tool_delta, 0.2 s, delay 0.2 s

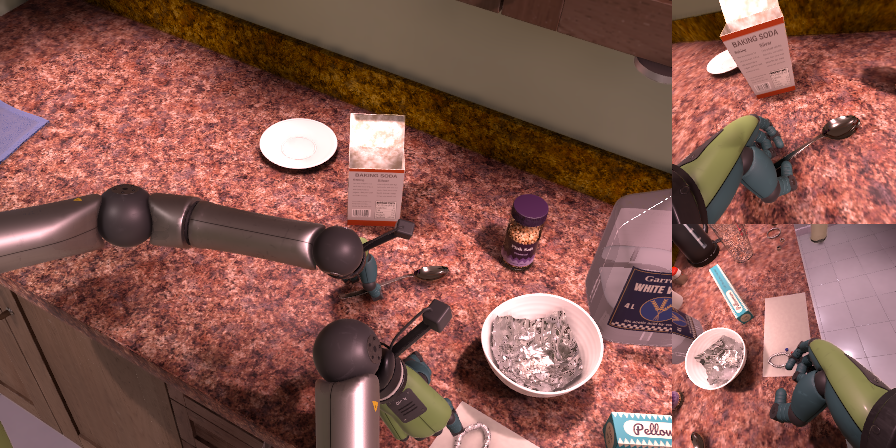R 141 862 535, 26 67 69, 55 49 -68, 18, tips 17 24 106, 17 71 108, 6 44 75, -10 41 66, -21 39 60. L 80 1015 827, 36 93 -7, 17 -14 -97, 11, tips 17 -28 106, 18 -66 107, 6 -43 74, -10 -40 67, -21 -39 60. Camera 1023, 1 72 69, 100 -1 0

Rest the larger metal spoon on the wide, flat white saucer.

R500500500500500500501i500501500m500500500r500500500l500500500 L498499504500500500501t500500500i500500500m499500500r500500500l500500500
